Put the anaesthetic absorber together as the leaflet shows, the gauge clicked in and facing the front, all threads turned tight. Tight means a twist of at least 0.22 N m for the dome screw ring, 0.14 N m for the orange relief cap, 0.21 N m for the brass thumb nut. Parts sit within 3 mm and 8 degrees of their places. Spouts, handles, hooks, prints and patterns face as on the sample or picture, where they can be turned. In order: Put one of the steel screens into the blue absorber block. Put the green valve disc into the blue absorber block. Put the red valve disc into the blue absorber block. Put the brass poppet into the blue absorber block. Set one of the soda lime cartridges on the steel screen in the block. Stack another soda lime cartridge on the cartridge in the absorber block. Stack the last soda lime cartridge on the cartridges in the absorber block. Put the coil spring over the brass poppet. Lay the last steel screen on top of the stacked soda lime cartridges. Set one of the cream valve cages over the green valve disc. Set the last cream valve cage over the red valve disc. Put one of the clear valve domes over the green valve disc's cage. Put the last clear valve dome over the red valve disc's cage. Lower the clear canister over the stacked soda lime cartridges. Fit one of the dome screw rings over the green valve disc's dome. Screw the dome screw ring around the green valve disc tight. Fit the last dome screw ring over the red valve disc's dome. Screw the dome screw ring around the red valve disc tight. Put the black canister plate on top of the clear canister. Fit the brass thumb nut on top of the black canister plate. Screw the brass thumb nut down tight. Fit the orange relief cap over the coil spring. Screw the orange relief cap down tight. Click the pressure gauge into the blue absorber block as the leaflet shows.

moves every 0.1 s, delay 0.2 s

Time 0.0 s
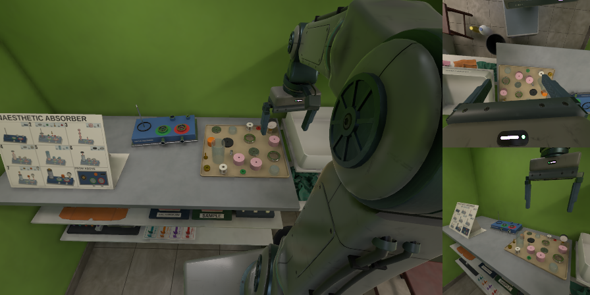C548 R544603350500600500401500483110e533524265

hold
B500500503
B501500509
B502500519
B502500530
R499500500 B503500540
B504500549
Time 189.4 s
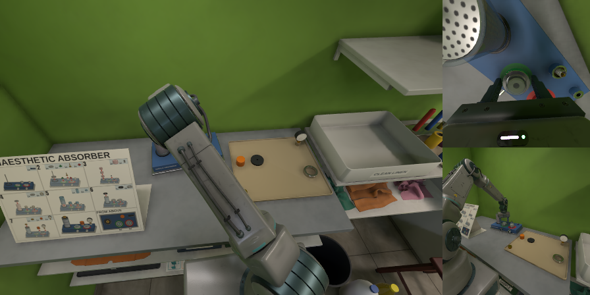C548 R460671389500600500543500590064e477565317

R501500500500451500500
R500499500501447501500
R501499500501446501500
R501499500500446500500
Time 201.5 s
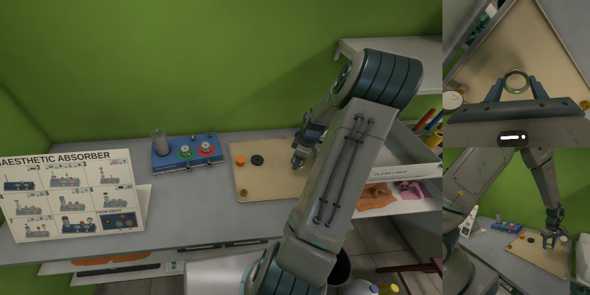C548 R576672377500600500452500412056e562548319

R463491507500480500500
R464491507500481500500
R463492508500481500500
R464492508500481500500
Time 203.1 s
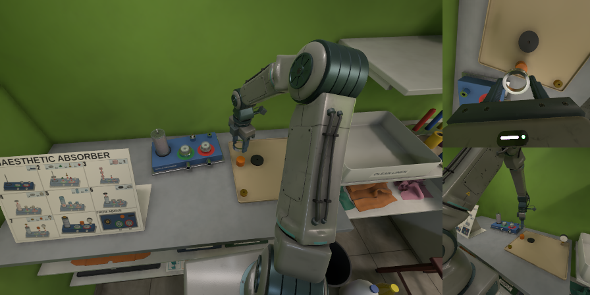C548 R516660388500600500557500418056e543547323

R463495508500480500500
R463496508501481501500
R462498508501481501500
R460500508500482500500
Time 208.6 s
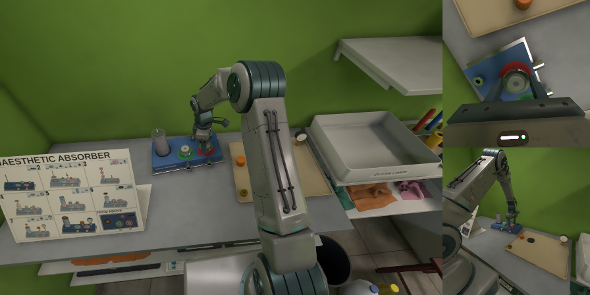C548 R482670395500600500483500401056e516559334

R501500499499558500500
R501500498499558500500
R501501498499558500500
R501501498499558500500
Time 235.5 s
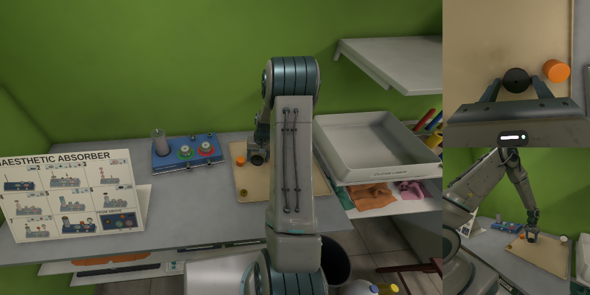C548 R539684389500600500400500506070e533556334

R500500500500500500460
R500500500500500500460
R500500500500500500490
R500498500500500500490
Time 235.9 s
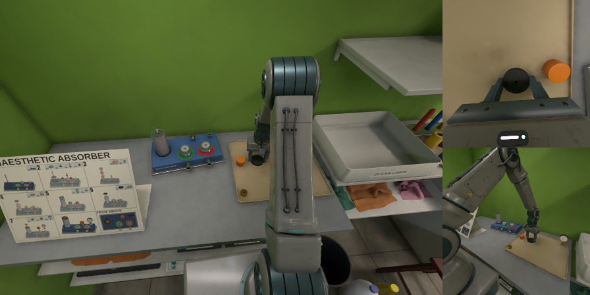C548 R539684389500600500400500506056e533557334

R499491500500500500490
R496481500
R486471500500499500500
R474464500500497500500
R463464501500496500500
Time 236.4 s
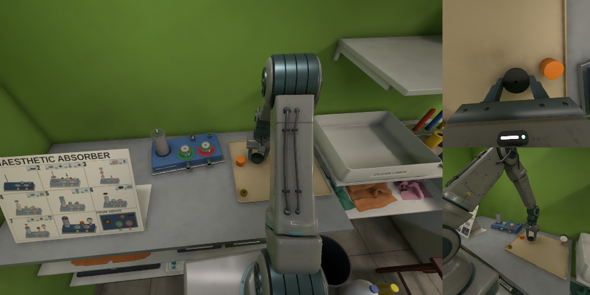C548 R538679389500600500400500506056e532554332

R457467501500496500500
R453472502500495500500
R451474502500495500500
R450476502500495500500
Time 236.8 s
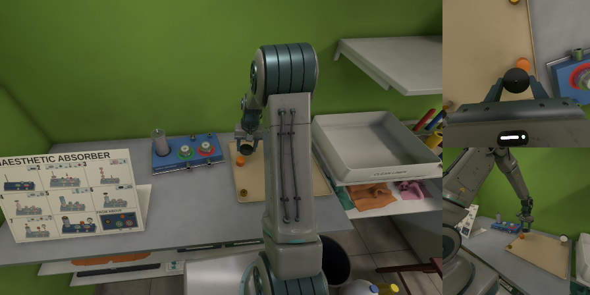C548 R523665389500600500400500501056e525547324

R449477502500495500500
R449478502500495500500
R448479502500495500500
R448480502500496500500
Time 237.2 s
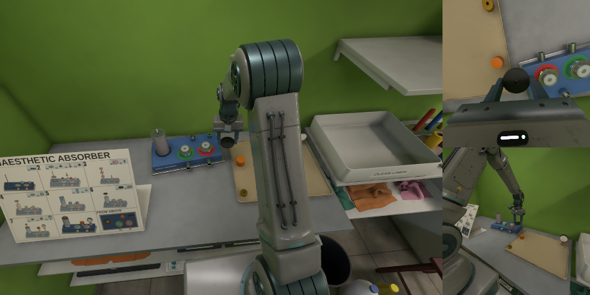C548 R503655390500600500400500493056e517545319

R448481502500496500500
R448482503500495501500
R448482502500495501500e477508500
R448483502499495500500
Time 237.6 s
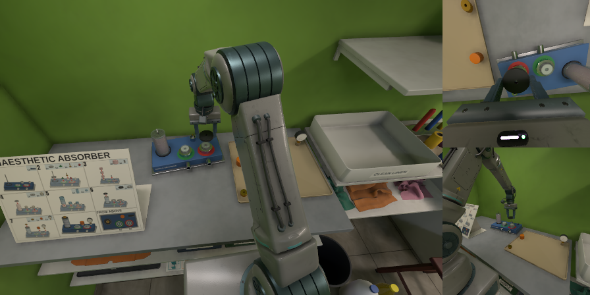C548 R481647390500600500401500487056e509545317

R447483502500495500500
R447485503500495500500
R448485502500495500500
R448488502500496500500
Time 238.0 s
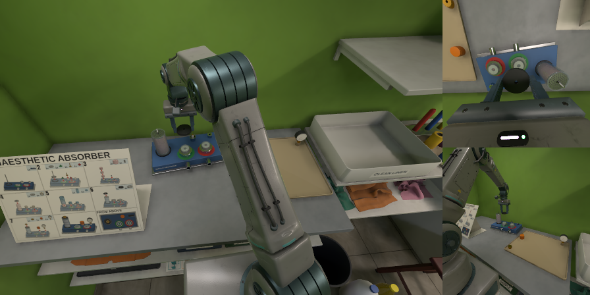C548 R460640391500600500402500480056e500549318

R451493502500497501500
R463500502500498501500
R476506501
R489505501
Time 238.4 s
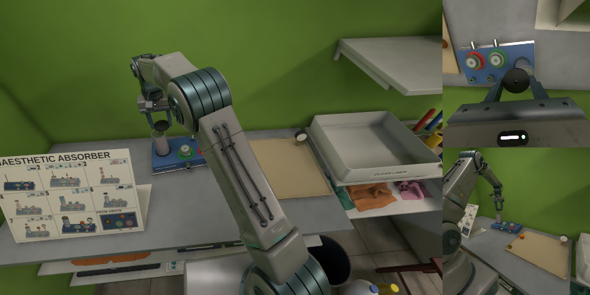C548 R439636391500600500403500475056e490557320

hold
hold
hold
hold
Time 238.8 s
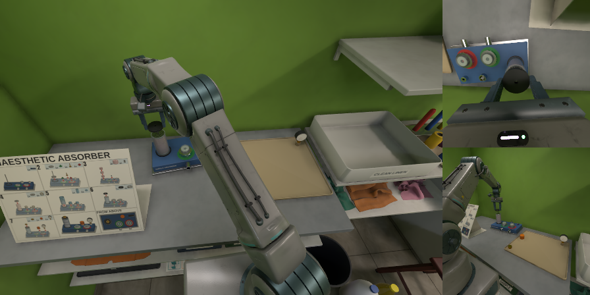C548 R435638391500600500403500474056e486562322

hold
R501501501
R501503501501500499500
R500504501
R500504500
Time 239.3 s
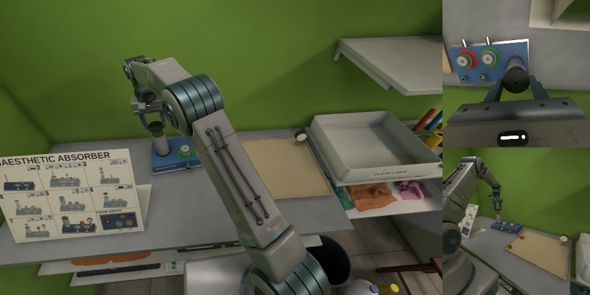C548 R435638392500600500403500474056e487562322

R500503500
R501503500
R500503500
R500503500
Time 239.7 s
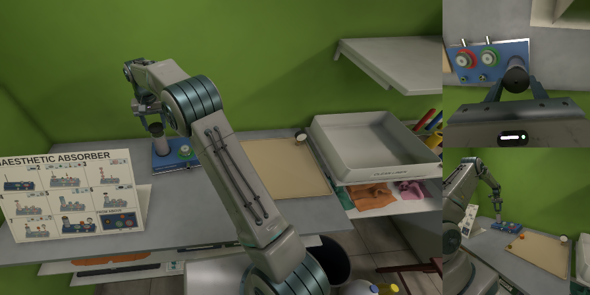C548 R435640392501600501403501474056e486562322

R500504500
R501505500
R501506500
R500505500
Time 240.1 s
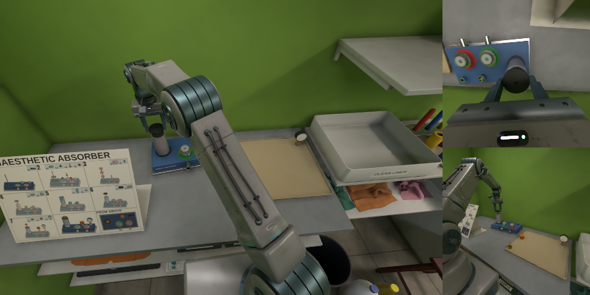C548 R435641392501600501403501474056e486562322

R500505500
R500504500
R501504500
R500503500
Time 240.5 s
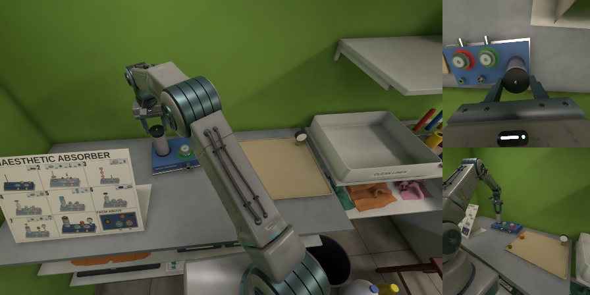C548 R435643392501600501403501474056e486563322

R500502500
R500502500
R500503500
R500505500
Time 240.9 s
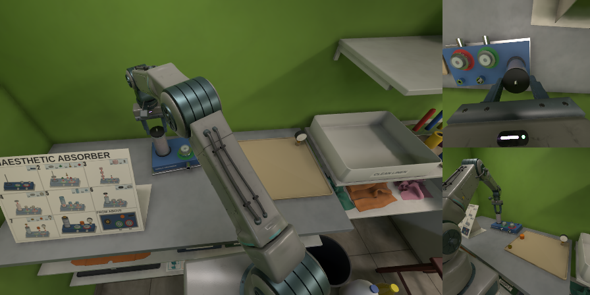C548 R435645392501600501403501474056e485563323

hold
hold
R500500500
hold
hold
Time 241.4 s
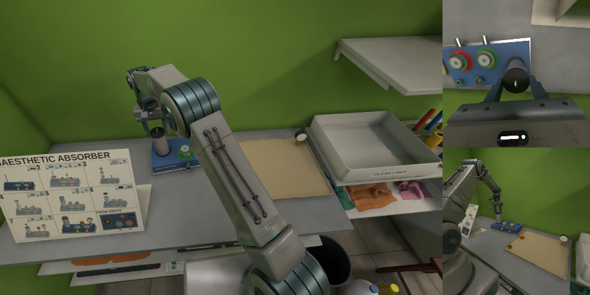C548 R435646392500600501403501474056e485564323

hold
hold
hold
R501500500500500500514
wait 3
R500495499
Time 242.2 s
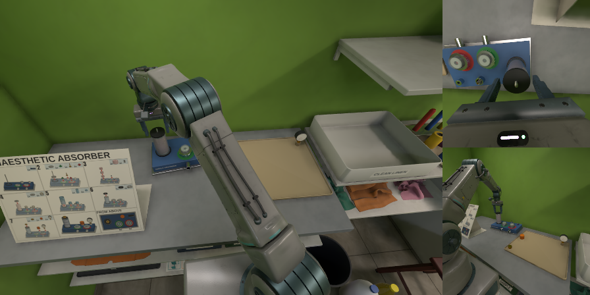C548 R435646392501600501403501474070e485564323

R501487499
R508481496500498500500
R519483490500495500500
R529491484500490500500
R535501480500485500500
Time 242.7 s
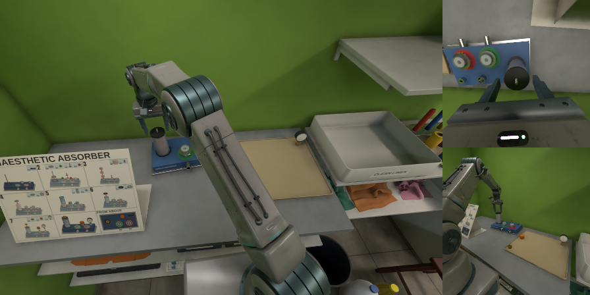C548 R436642391501600501404501473070e487561322

R538509479500482500500
R539512479500481500500
R539512479499481500500
R539512480499481500500
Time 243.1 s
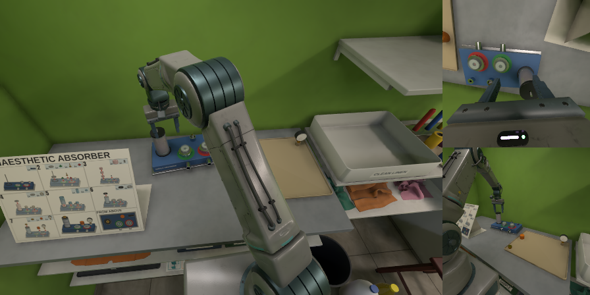C548 R449641384500600501410501456070e496550316

R539513480500481500500
R539513479500481499500
R538513478500481499500
R538513479500480500500
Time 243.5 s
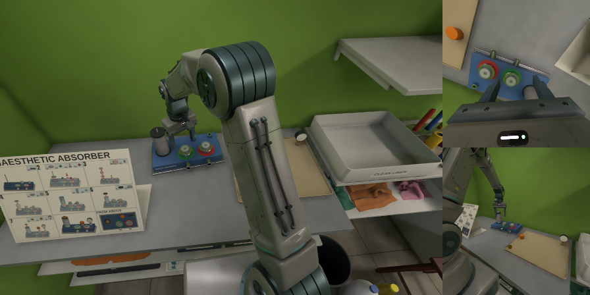C548 R465646376500600500426500433070e506542311

R539513480500480500500
R539513480500481500500
R538513479500481500500
R538514479499481500500
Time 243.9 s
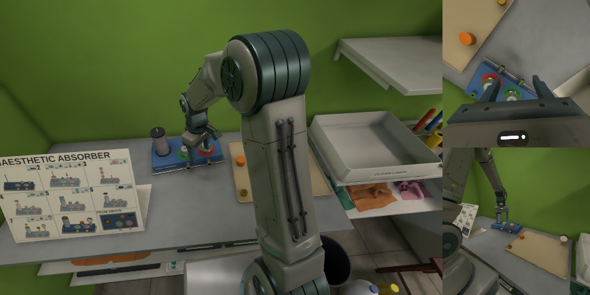C548 R481652368500600501447500415070e515537307

R539514479499481499500
R538515480500481499500
R537515480500480500500
R538516480500480500500
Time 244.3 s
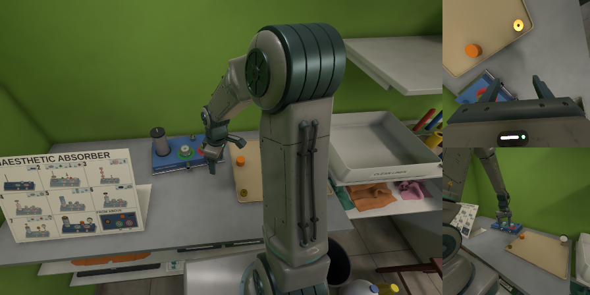C548 R497657359500600500472500404070e523535304

R538519480500481500500
R536522481500483500500
R531523483500487500500
R522522488500493499500
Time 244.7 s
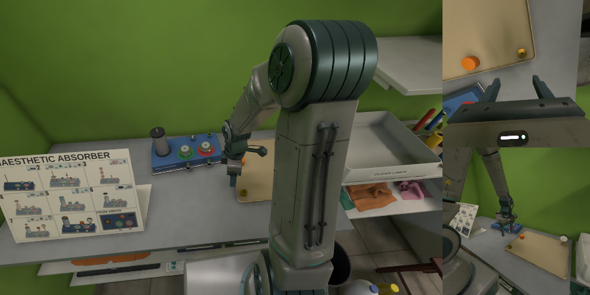C548 R512664351500600500499500400070e530533303

R512517493
R504508498
R501502500500500500500
hold
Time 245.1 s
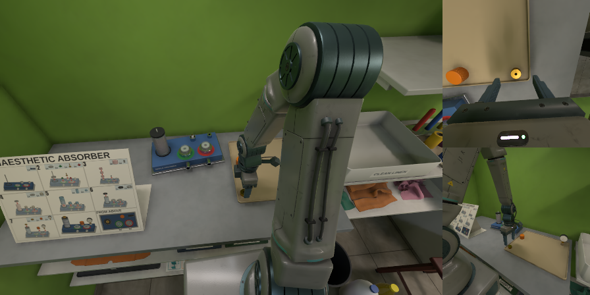C548 R522673346500600500512500401070e533536307

hold
R500500500500500500469
hold
hold
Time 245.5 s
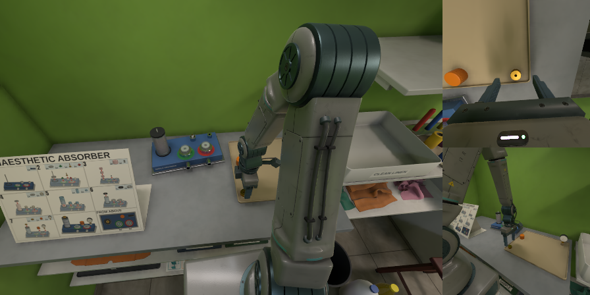C548 R522673346500600500512500401070e534536308

hold
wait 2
R499502500
R498507500
R498514501
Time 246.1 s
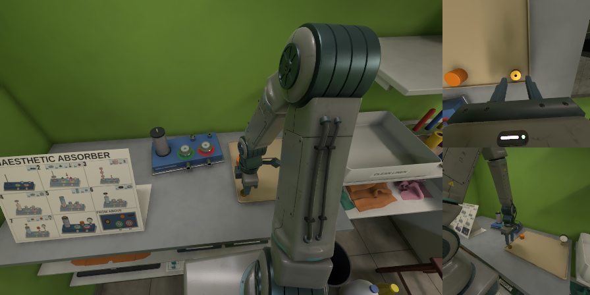C548 R522673346500600500512500401039e534536308

R499519501
R500520500
R501517500
R501512500
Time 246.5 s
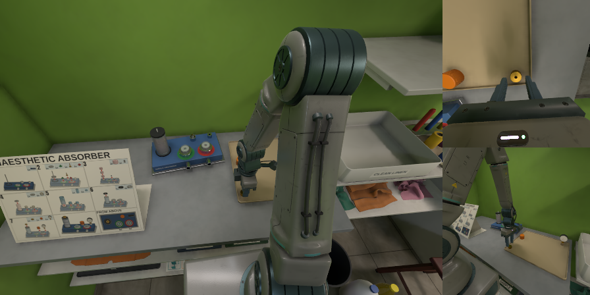C548 R522678346500600500512500401039e532539313

R500506500
hold
hold
hold
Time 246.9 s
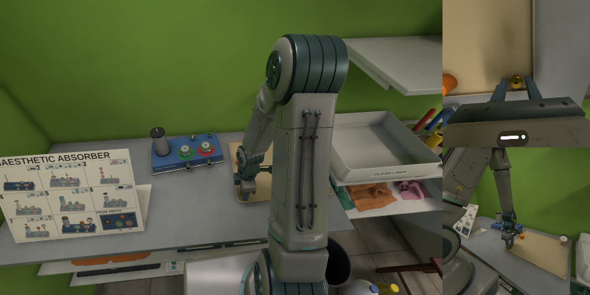C548 R522684346500600500512500401039e531542317

R500500500500500500461
hold
hold
hold
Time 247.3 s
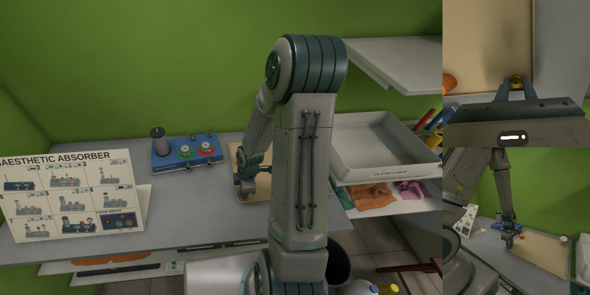C548 R522684346500600500512500401026e531542318

R500496501
R497487502
R490478506500497500500
R478471512500492500500
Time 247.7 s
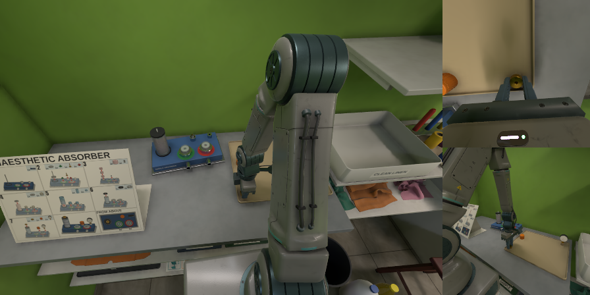C548 R522683346500600500512500401026e531542317

R468469517500487500500
R463471520500483500500
R462474520500481500500
R461476521500480500500
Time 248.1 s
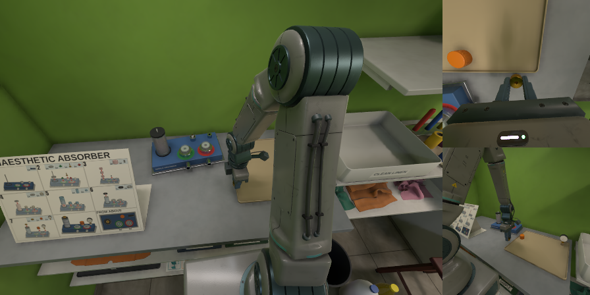C548 R512671352500600500525500403026e530537310

R461476521500480501500
R460477521500480501500
R461478521500480500500
R460479522500480500500
